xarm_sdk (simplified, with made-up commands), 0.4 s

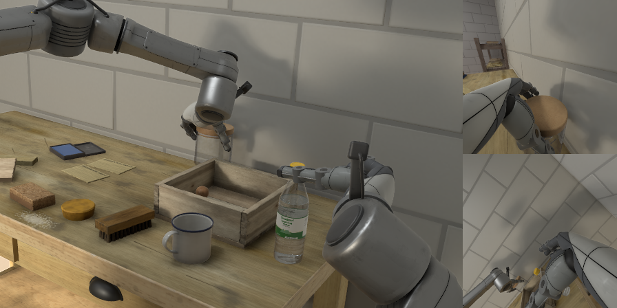R 621 -136 249, 6 100 -4, 100 -7 -6, 104, tips 9 -10 133, 25 112 135, 7 113 135, -11 113 131. L 811 443 105, 54 28 -80, 23 -96 -18, 98, tips 9 7 133, 25 -118 131, 7 -96 136, -12 -89 132. Camera 125 -623 488, 54 78 -32, 83 -56 6
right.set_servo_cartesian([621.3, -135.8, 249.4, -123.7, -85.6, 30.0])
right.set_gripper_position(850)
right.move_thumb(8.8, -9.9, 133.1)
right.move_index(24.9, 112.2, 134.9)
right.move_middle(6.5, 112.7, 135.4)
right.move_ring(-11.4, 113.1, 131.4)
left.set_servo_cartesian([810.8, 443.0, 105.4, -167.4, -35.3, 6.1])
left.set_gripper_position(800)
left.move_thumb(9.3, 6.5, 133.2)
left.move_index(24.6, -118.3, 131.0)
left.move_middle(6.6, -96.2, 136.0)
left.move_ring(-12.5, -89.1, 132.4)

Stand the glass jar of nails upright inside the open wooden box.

right.set_servo_cartesian([619.6, -136.0, 250.3, -124.7, -85.7, 30.9])
left.set_servo_cartesian([768.8, 417.0, 192.9, -167.6, -36.2, -4.2])
left.set_gripper_position(677)
left.move_thumb(13.5, -17.9, 135.8)
left.move_middle(6.9, -85.3, 134.8)
left.move_ring(-11.6, -75.0, 130.5)
